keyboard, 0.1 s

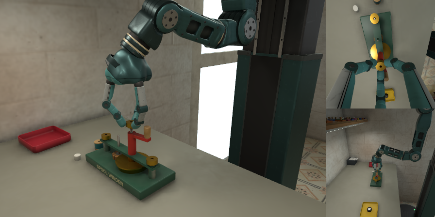R -74 198 524, 0 100 0, 99 0 12, 21, tips 0 -19 152, 16 9 152, -16 9 152. Base. Camera 340, 0 31 95, 100 0 0

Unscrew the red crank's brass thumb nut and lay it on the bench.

> d5 r10 s2 q1 x15
